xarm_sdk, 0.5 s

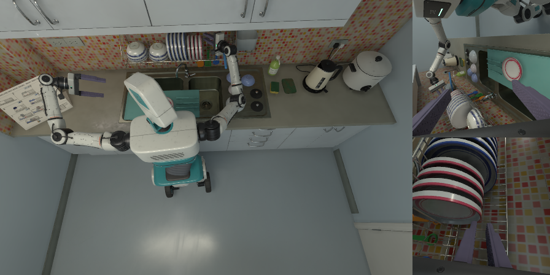R 737 -293 395, 83 48 -27, 33 -6 94, 19. L 402 362 398, 8 -86 -50, -5 50 -86, 128. Base. Camera -391 -174 1350, 39 -3 -92, -12 -99 -2
right.set_servo_cartesian([737.4, -292.9, 394.9, 105.8, -12.3, 116.6])
right.set_gripper_position(129)
left.set_servo_cartesian([402.2, 362.1, 398.3, -120.2, 0.0, -174.9])
left.set_gripper_position(850)
base.move(0.0, 0.0, 0.0)

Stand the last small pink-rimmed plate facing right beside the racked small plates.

right.set_servo_cartesian([626.7, -262.2, 437.8, 90.6, 6.7, 121.7])
left.set_servo_cartesian([401.7, 362.1, 398.2, -120.2, 0.0, -174.9])
base.move(-0.1, 0.0, 0.0)
